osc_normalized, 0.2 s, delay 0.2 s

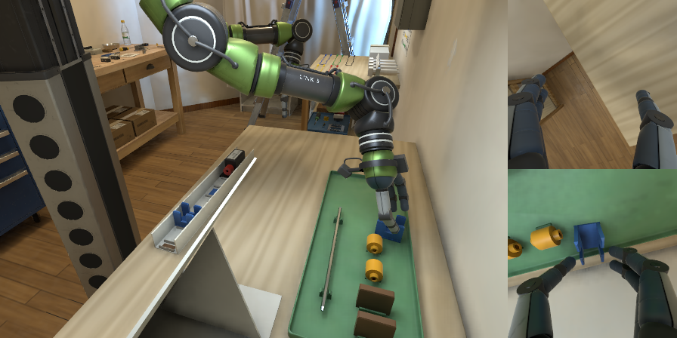R 639 -335 57, 38 -15 -91, 54 83 9, 48, tips 0 -33 145, 12 32 147, -12 33 146. L 563 232 105, 29 -9 -95, -84 -49 -22, 126, tips 0 75 145, 12 -74 147, -12 -74 147. Base. Camera 324 -798 454, 6 86 -50, 100 -8 -2

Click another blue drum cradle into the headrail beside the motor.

[-0.001, 0.000, -0.043, 0.000, 0.000, 0.000, 0.23, 0.000, 0.000, 0.000, 0.000, 0.000, 0.000, 0.000, 0.000, 0.000, 0.000, 0.000, 0.000, 0.000, 0.000, 0.000, -1.00, 0.000, 0.000, 0.000, 0.000, 0.000, 0.000, 0.000, 0.000, 0.000, 0.000, 0.000, 0.000]
